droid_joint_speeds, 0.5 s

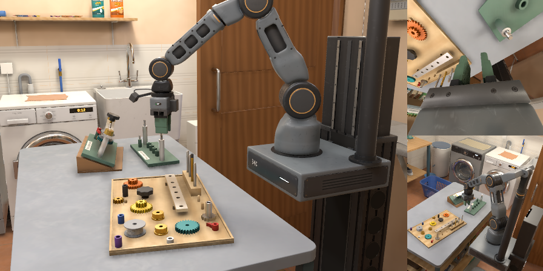R joints 26 20 111 0 49 7, 438 -182 143, 0 -1 -100, -53 -85 1, 25. Torso joints 537. Base. Camera 804 1060 439, -36 -90 -24, -93 38 0

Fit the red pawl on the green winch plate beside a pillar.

[-0.58, -0.14, 0.24, 0.01, -0.10, 1.04, 0.74, 0.000, 0.000, 0.000, 0.000]
